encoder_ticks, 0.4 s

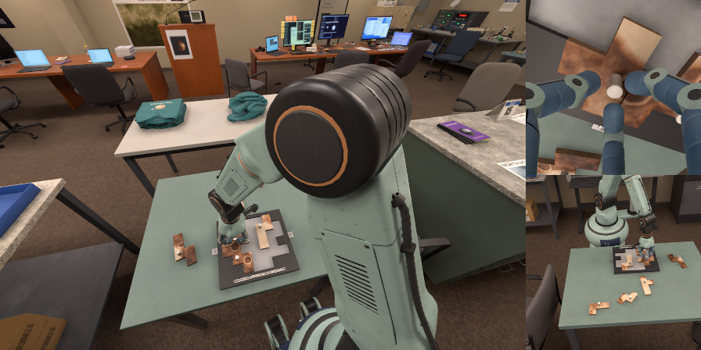R joints -24 18 123 -5 28 -137, 354 171 45, 3 3 -100, -97 25 -2, 23, tips 0 -20 146, 17 10 146, -17 10 146. Torso joints 253. Base. Camera 50 181 663, 65 -26 -71, -37 -93 0
1776,2258,3443,1988,2372,485,23,0,-20,146,17,10,146,-17,10,146,253,0,0,2048

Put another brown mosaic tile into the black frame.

1695,2262,3348,1978,2478,528,33,0,-24,146,21,12,146,-21,12,146,253,0,0,2048
